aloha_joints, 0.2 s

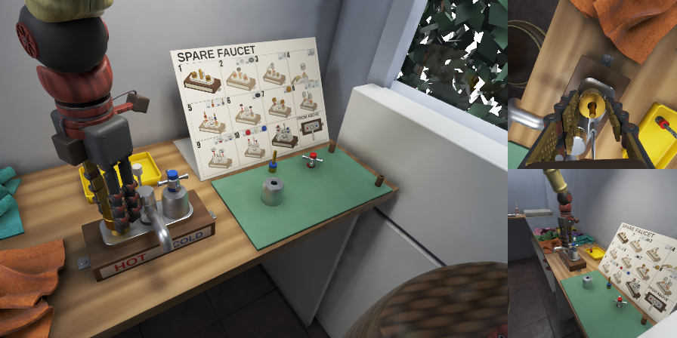R joints -43 24 39 87 0 30 -97, 441 385 964, 0 1 -100, 64 77 1, 40. Torso joints 380. Camera 57 256 1350, 76 -20 -62, -19 -98 9
[-0.751, 0.421, 0.674, 1.516, 0.002, 0.517, -1.697, 0.30, 0.380]

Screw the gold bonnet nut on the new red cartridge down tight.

[-0.754, 0.421, 0.674, 1.516, -0.005, 0.519, -1.208, 0.24, 0.380]
